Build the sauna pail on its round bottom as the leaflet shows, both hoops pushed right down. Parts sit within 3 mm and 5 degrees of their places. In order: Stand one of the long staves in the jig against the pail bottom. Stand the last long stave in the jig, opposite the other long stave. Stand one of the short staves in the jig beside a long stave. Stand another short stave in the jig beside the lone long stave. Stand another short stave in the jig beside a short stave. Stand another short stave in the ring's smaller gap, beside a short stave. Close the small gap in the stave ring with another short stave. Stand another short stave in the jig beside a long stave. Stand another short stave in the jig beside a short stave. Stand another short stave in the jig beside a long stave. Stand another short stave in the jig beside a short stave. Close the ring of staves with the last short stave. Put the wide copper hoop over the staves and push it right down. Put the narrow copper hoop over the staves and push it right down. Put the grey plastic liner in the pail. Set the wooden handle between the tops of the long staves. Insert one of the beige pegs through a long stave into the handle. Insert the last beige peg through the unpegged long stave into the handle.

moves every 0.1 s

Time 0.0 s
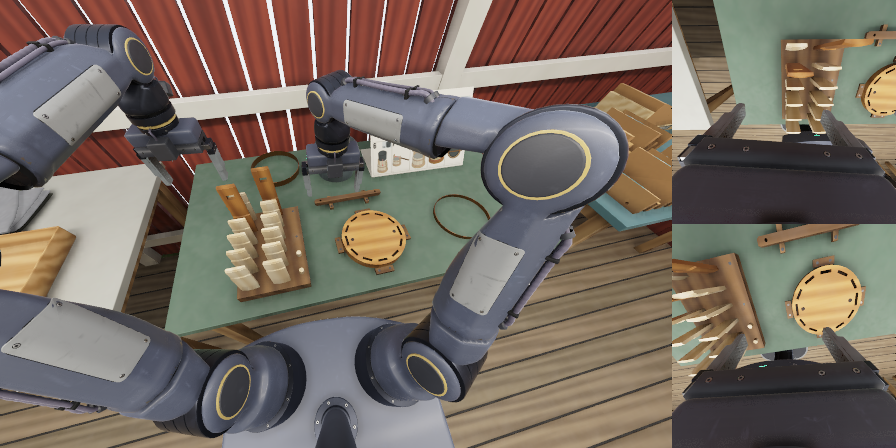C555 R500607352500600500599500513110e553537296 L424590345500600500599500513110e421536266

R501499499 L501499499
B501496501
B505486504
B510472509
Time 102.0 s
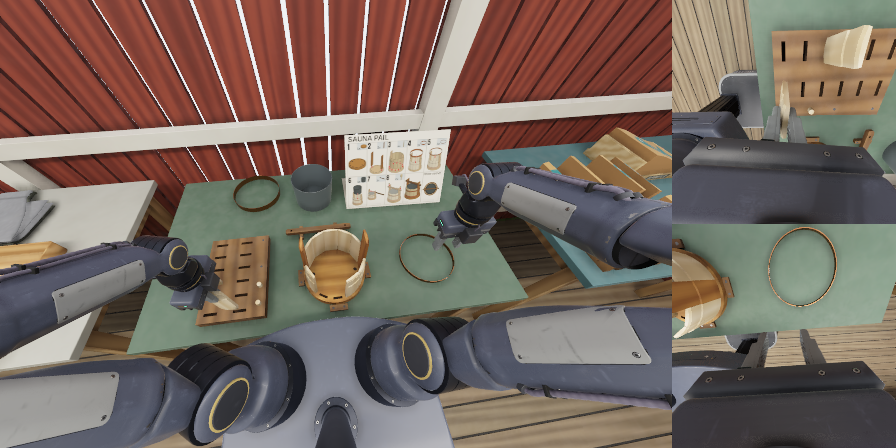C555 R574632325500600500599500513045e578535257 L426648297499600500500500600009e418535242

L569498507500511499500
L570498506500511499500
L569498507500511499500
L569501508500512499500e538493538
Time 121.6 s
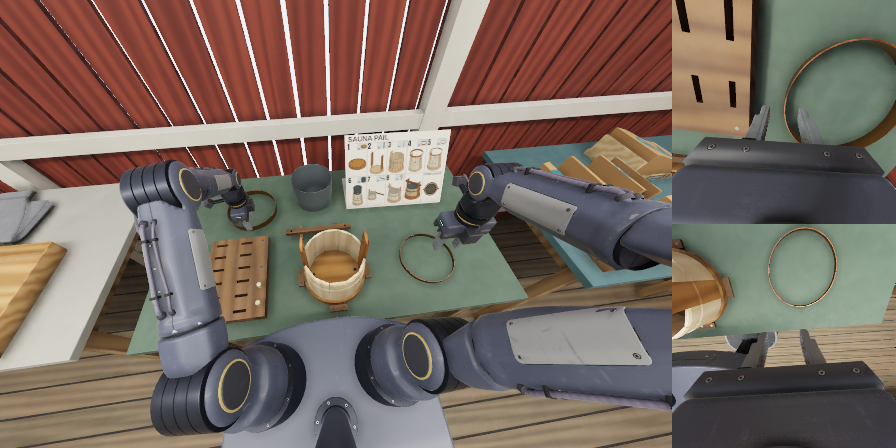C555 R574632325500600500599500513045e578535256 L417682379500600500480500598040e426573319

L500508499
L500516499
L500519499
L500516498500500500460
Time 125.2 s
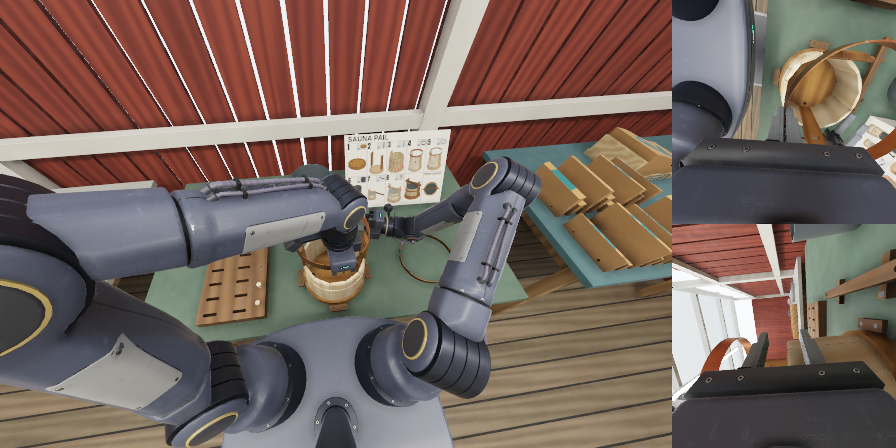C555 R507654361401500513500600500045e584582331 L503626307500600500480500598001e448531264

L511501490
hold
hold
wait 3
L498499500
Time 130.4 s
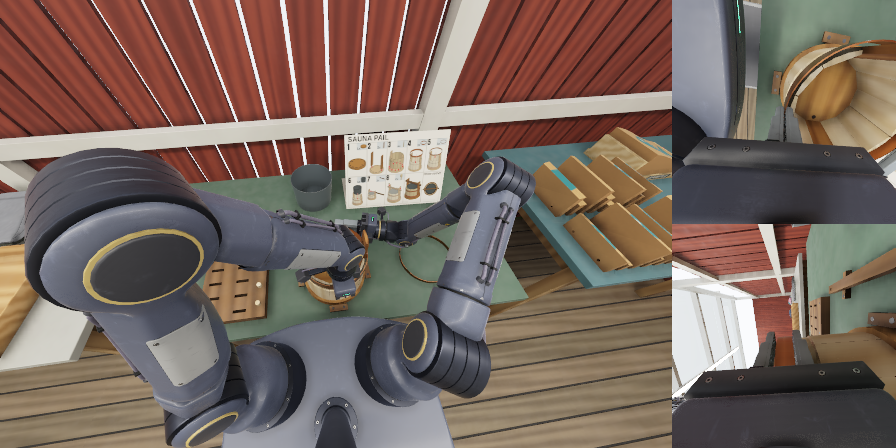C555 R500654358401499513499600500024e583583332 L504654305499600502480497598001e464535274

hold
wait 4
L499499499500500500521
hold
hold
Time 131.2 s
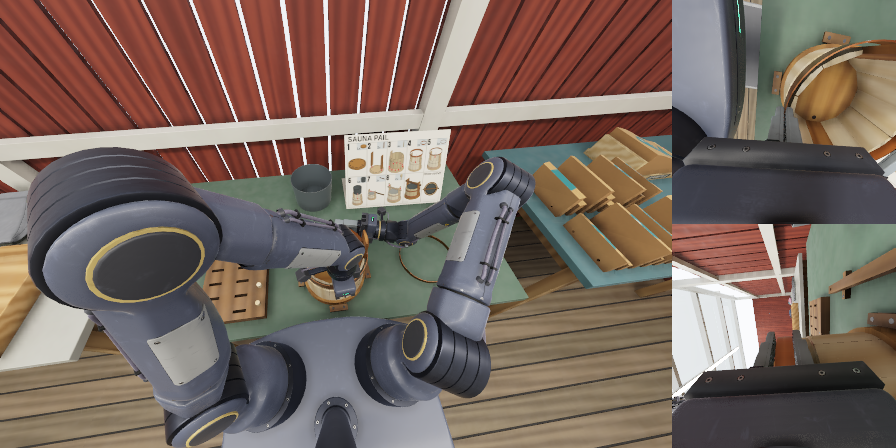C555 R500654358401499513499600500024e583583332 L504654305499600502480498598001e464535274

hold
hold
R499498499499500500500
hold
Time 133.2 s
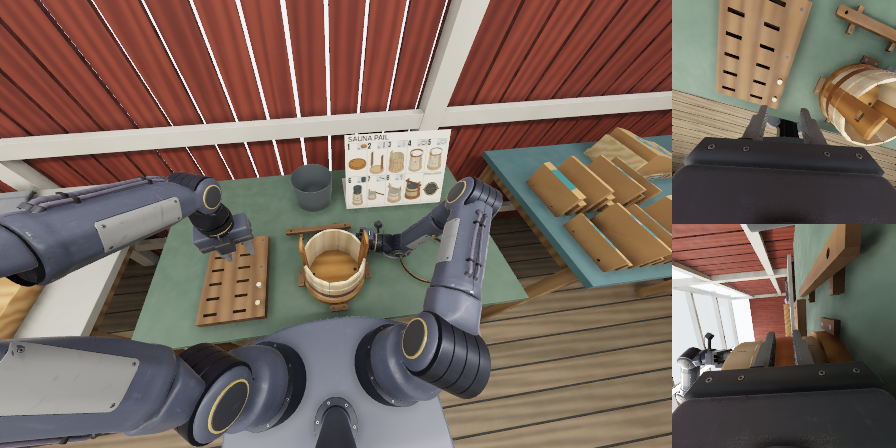C555 R501676358401499513499600500024e582601338 L437633319501600500595499530045e423533253

R500506499 L460515507500522501500
L475510504501514501500
L489504501501506501500
hold
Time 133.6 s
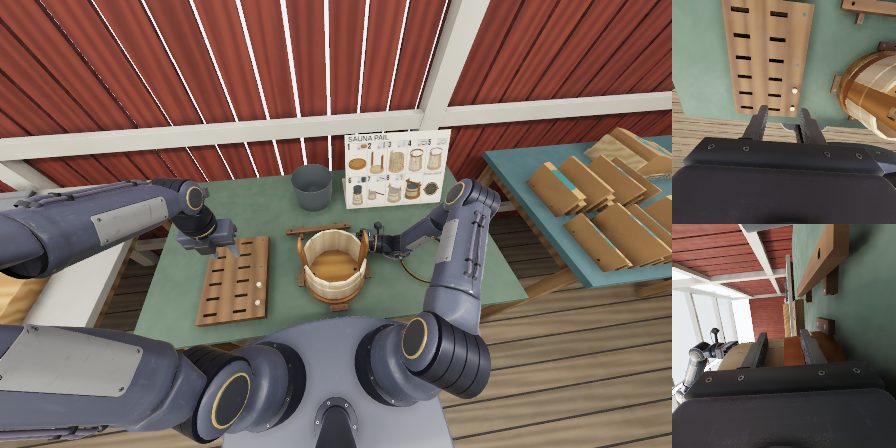C555 R501677358401499513499600500046e582603338 L428637321501600500599499513045e422534256

hold
R501499501
R503499504
R503496505
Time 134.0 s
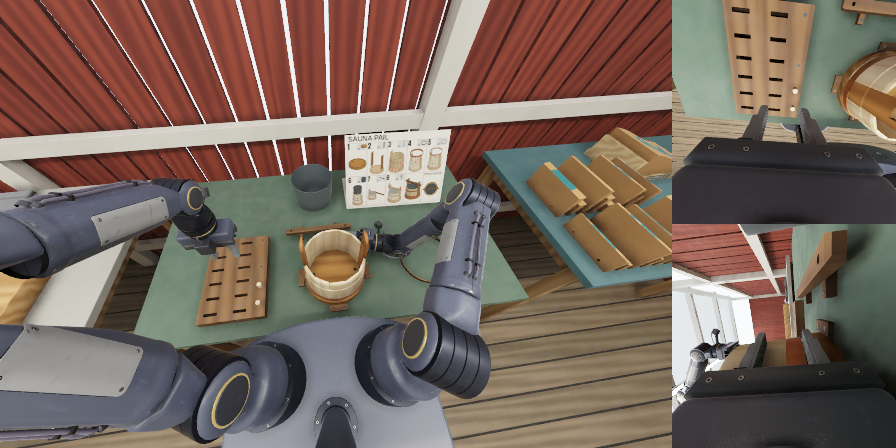C555 R501676359401499513499600500051e582603338 L428637321500600500599500513045e422534256

R502489503
R500484500
R499483497
R499487495
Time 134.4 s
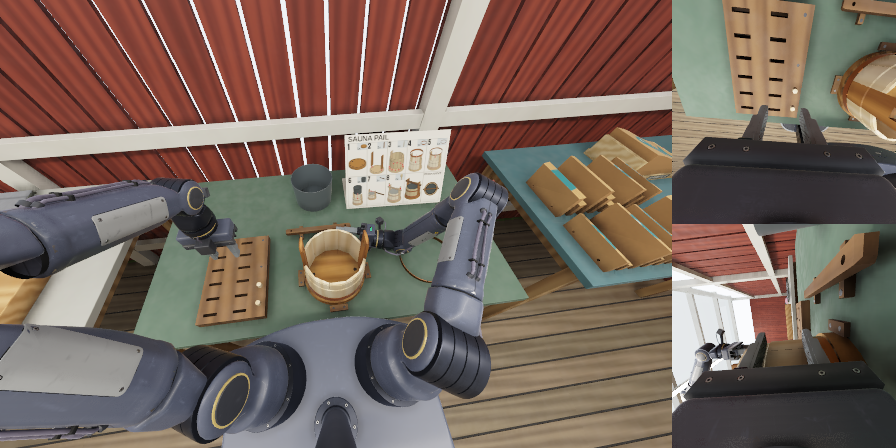C555 R501670359401500513500600500051e582598337 L428637321500600500599500513045e422534256

R500494494
R500500495
R500503497
R500503499
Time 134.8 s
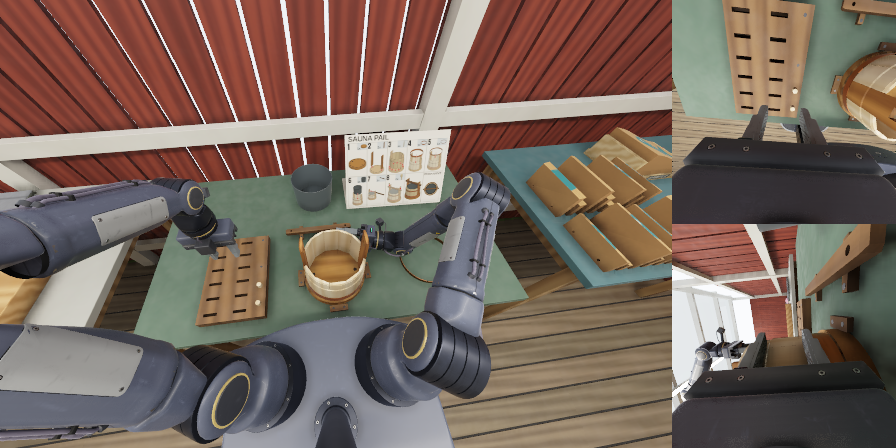C555 R501670358401499513499600500051e583597337 L428637321500600500599500513045e422534256

R500503499
R500502499
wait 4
R500501499
L501500500
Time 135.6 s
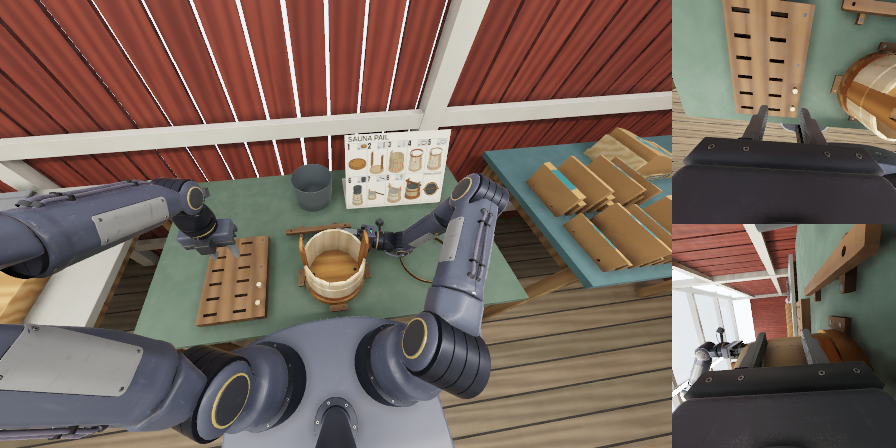C555 R501671358401499513499600500050e583598337 L428637321500600500599500513045e422534257

hold
hold
L500499499
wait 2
R500498502
R502494504
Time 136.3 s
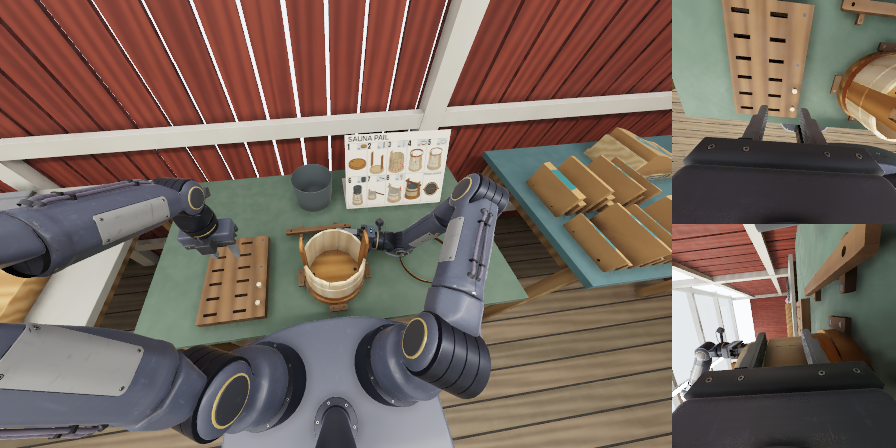C555 R501671358401500513500600499051e583598337 L428637321500600500599500513045e422534257

R510486502500501499500
R517477499499502497489
R515462498495504492500
R507449500491507487500
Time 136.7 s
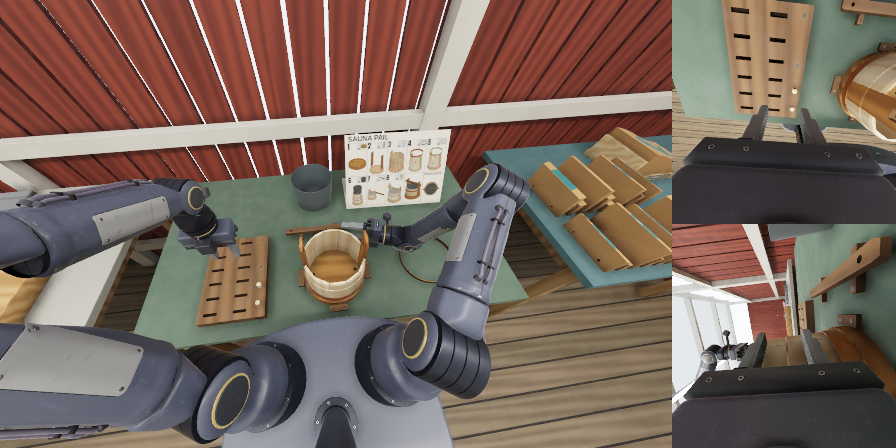C555 R507661359402506517505600496050e585584331 L428637321500600500599500513045e422534256

R502441500489508485500
R501439500489509484500
R503439500489509484500
R508444498488509483500
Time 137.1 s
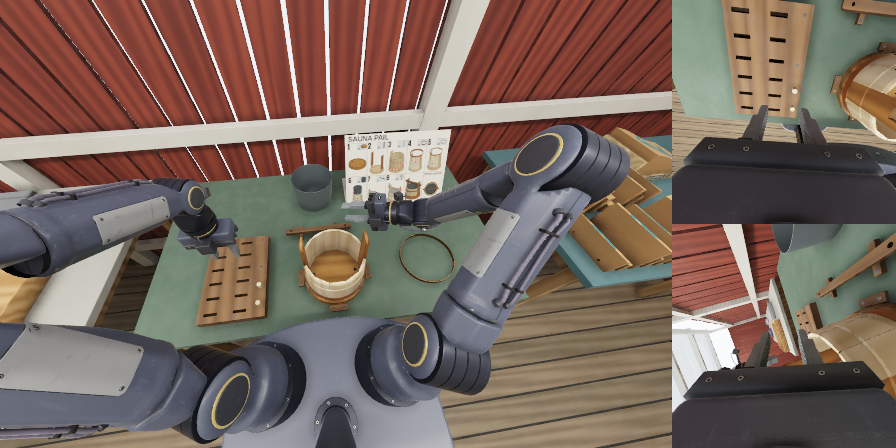C555 R508635359409532526527594477040e579549307 L428637321500600500599500513045e422534257

R525463492485511479500
R544487484484513477500
R555513481485513479500
R557534480487511482500
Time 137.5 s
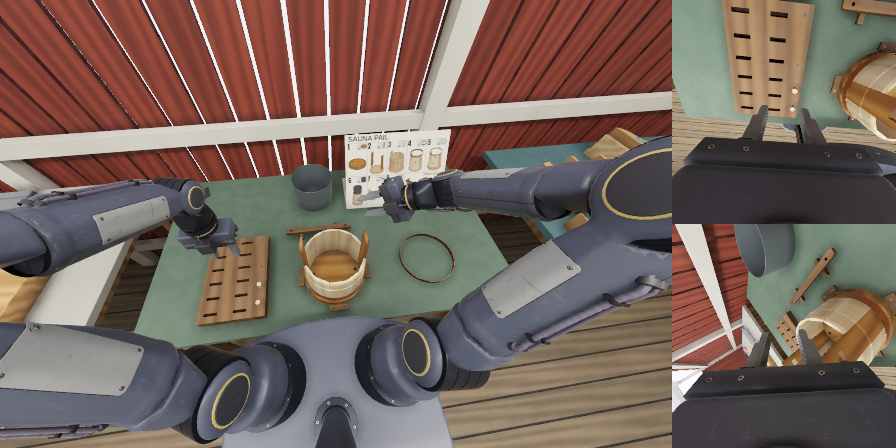C555 R521627355427561530546577455040e576536281 L428637322500600500599500513045e422534257

R556544479488509484500
R557545478489508484500
R558545477488509484500
R556543477488509485500
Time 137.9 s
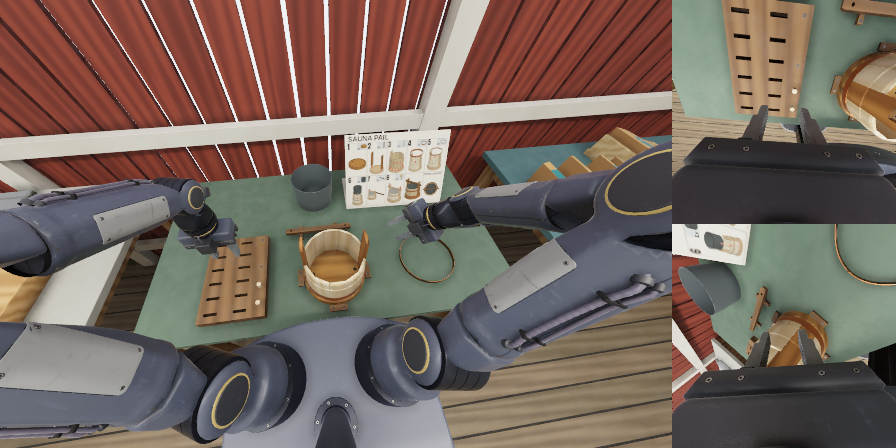C555 R549647345451583526554552434040e577537281 L428637322500600500599500513045e422534257

R555543476489508485500
R557544475488508484500
R558543476488509483500e498511533
R558543476489509483500e497515538
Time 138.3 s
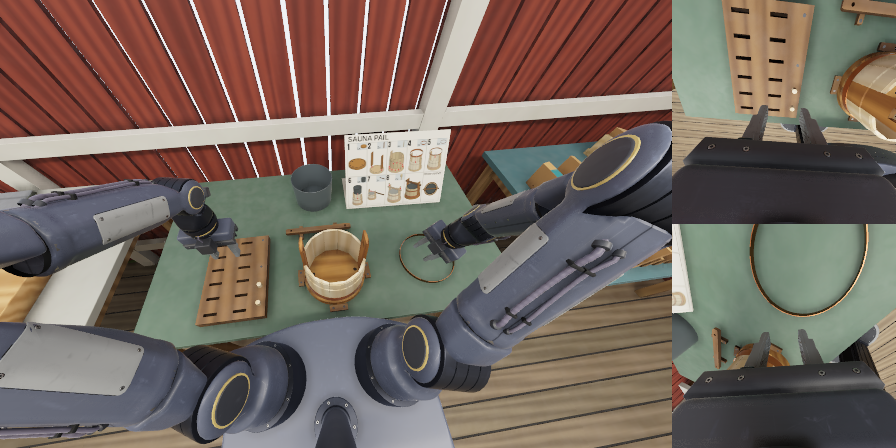C555 R573665336475595516554527420040e577540292 L428637322500600500599500513045e422534257

R554541476489508484500e499519540
R552539476489508485500
R541529482492506488500
R528520487494504492500
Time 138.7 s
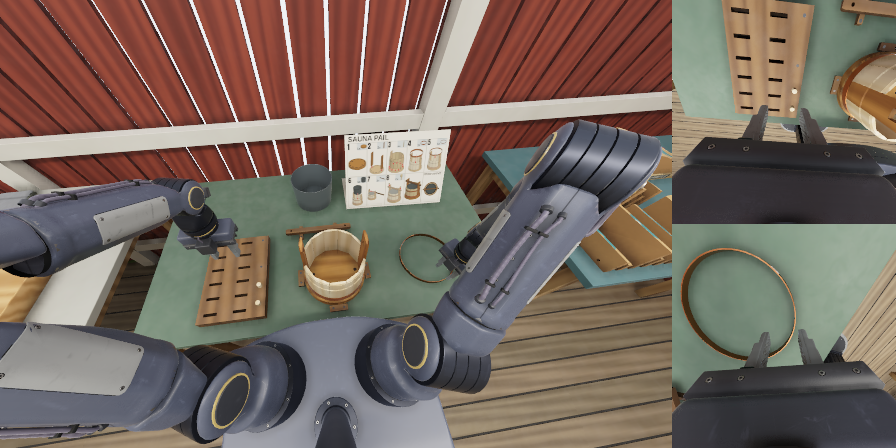C555 R594681327496600503548505412040e578549306 L428637321500600500599500513045e422534257

R516511492
R505504496499501498500
hold
hold
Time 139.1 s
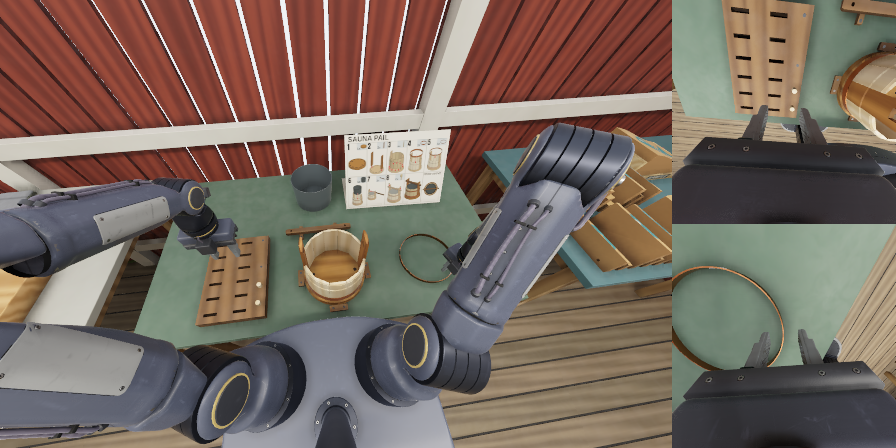C555 R598684325500600501546500411040e578551310 L428637321500600500599500513045e422534257

hold
hold
hold
R499508499
R499516498
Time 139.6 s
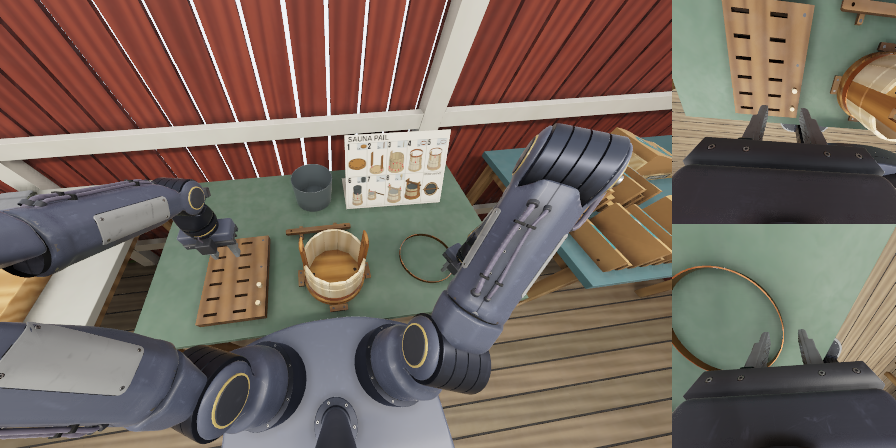C555 R598686325500600501546500411040e579552311 L428637322500600500599500513045e422534257

R500518498
R500515499500500500460
R499509499
hold
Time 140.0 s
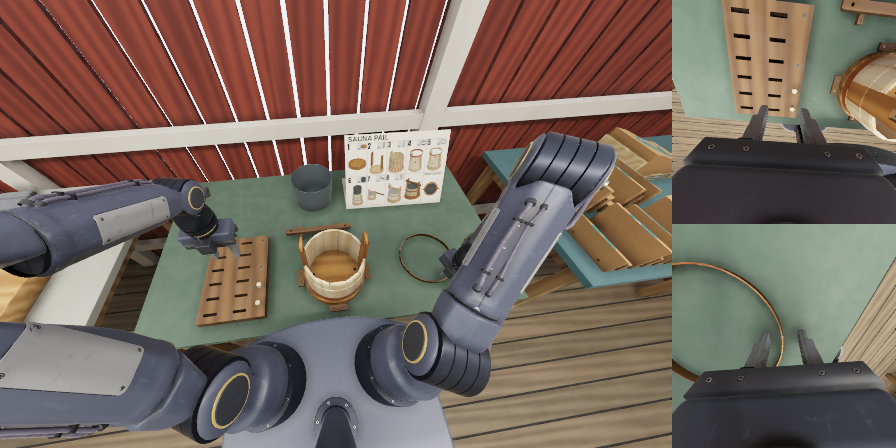C555 R598692325500600500546500411040e582557314 L428637321500600500599500513045e422534257

hold
hold
R500499500
hold
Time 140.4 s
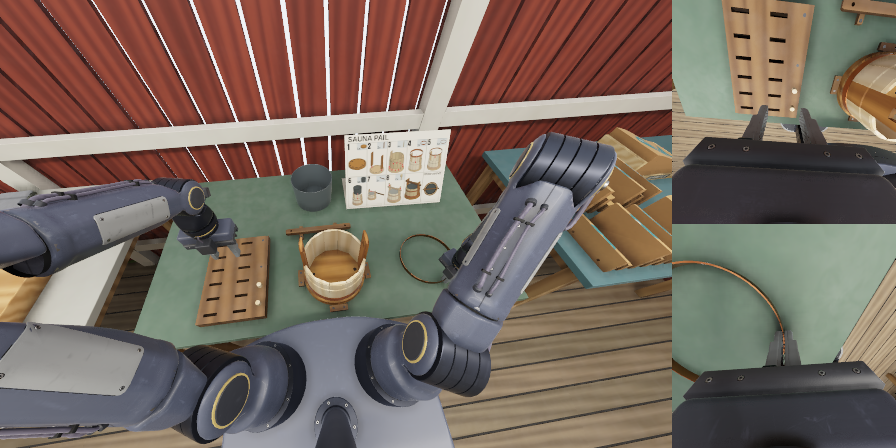C555 R598692325500600500546500411002e582557314 L428637321500600500599500513045e422534257

hold
R500497499
R498487499
R495474498
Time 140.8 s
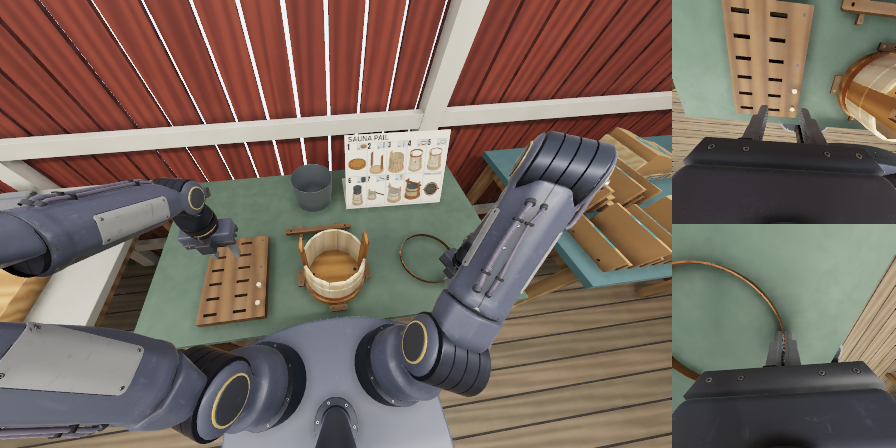C555 R598690325500600500546500411002e581556313 L428637321500600500599500513045e422534257

R487461497
R480451496
R475449495
R473450494e479468446
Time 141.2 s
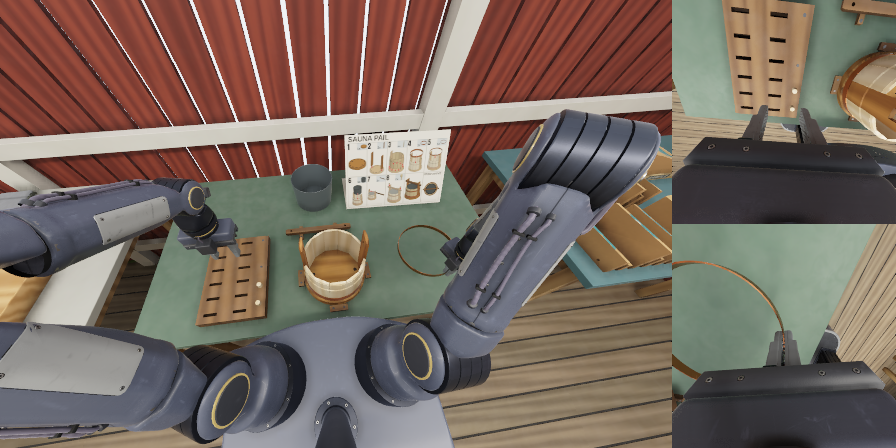C555 R590671323500600501546500411002e567541300 L428637321500600500599500513045e422534257

R472449494500500501500e501473429
R472447493e526484416
R473448493499500501500e547502417
R474447494e554516429
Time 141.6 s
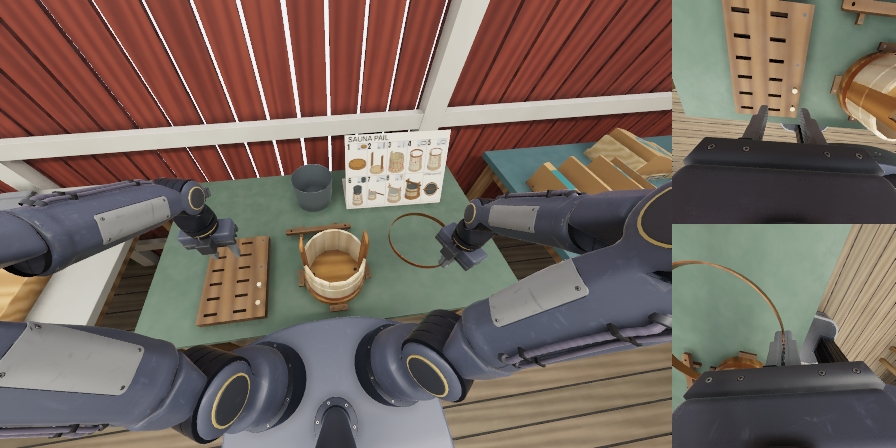C555 R578649321499600500546500411002e577534266 L428637322500600500599500513045e422534257

R474447494500500499500e545521448
R471450494e530519467
R462457493e518513484
R453466491e508505499
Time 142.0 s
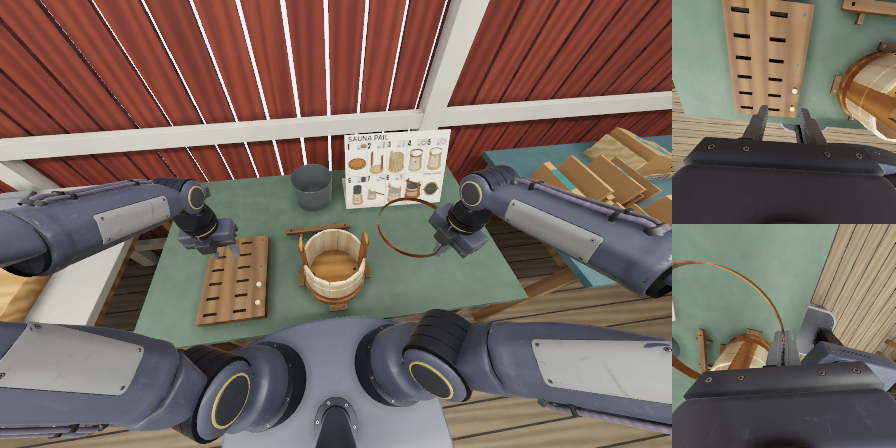C555 R564627319500600500546500411002e591542250 L428637322500600500599500513045e422534257

R444480489
R439495488
R437504488
R436508488
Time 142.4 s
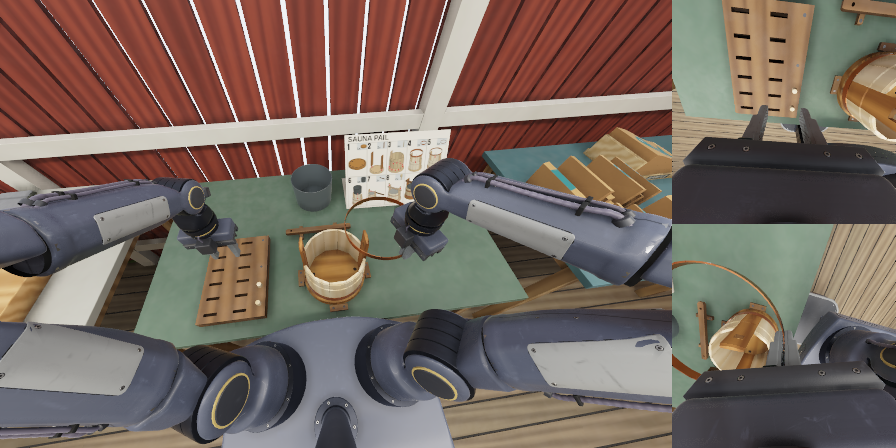C555 R543623315501600500546499411002e586539258 L428637322500600500599500513045e422534257

R438509487
R443509488
R454507490
R467505493
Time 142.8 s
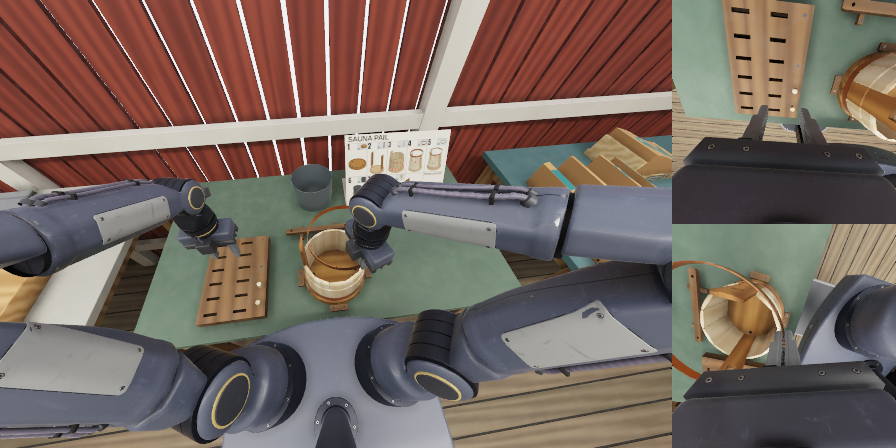C555 R516628309501600500546499411002e572533269 L428637322500600500599500513045e423534257

R482502496
hold
hold
hold
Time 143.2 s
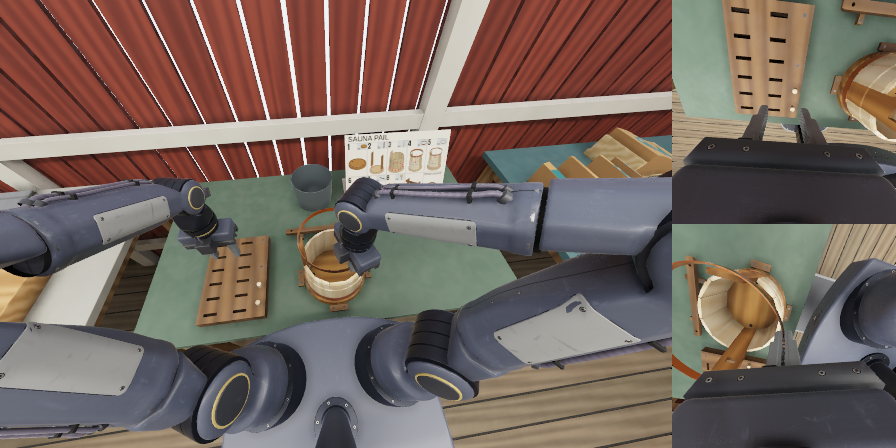C555 R512628308500600500546500411002e569532270 L428637322500600500599500513045e422534257

R500500499
hold
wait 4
R499506500502500501500
R499513500504500501500
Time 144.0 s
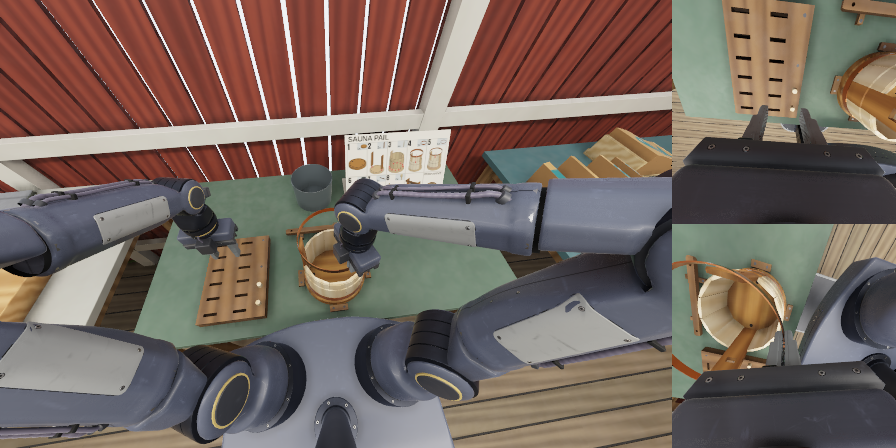C555 R511629309500600501546501411002e568532271 L428637322500600500599500513045e422534257

R500516499
R500518499
R500527499
R500535499e472497514
